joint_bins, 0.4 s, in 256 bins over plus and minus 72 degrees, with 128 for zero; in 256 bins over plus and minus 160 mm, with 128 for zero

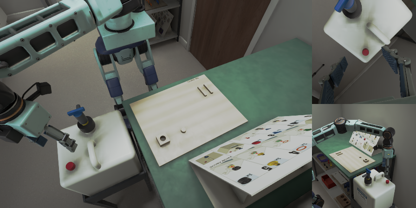R joints 3 71 -79 65 -111 -88 149, 544 -355 142, 0 1 -100, 56 83 1, 90. Torso joints 358. Base. Camera 843 -145 597, -54 21 -81, 41 91 -3

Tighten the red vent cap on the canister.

127 127 127 129 127 127 128 166 128 128 128 128
